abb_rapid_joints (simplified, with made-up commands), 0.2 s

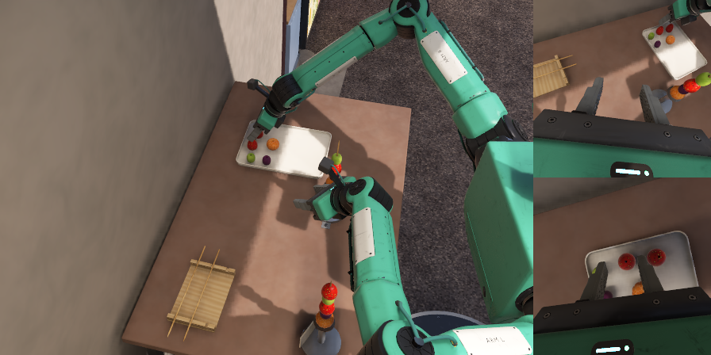R joints -48 123 22 95 -95 38 54, 661 -521 81, 46 -13 -88, -28 -96 -1, 44. L joints 115 19 -101 118 -117 49 70, 522 -122 259, 51 -57 -65, -74 -67 0, 53. Torso joints 600. Base. Camera 608 678 1228, 1 -66 -75, -100 -2 0
T_ROB_R: MoveAbsJ [-47.7,123.4,21.9,95.4,-94.9,38.1,54.1], v10, fine, tool0;
T_ROB_R: g_MoveTo 43.7;
T_ROB_L: MoveAbsJ [115.2,18.8,-100.8,117.9,-117.1,49.3,69.6], v10, fine, tool0;
T_ROB_L: g_MoveTo 53.2;
Set_torso [599.7];
Set_base [0.0,0.0,0.0];

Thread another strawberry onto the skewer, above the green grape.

T_ROB_R: MoveAbsJ [-50.1,124.8,22.3,93.4,-95.5,37.1,57.5], v80, fine, tool0;
T_ROB_L: MoveAbsJ [115.2,18.8,-100.8,118.0,-117.1,49.3,69.7], v10, fine, tool0;
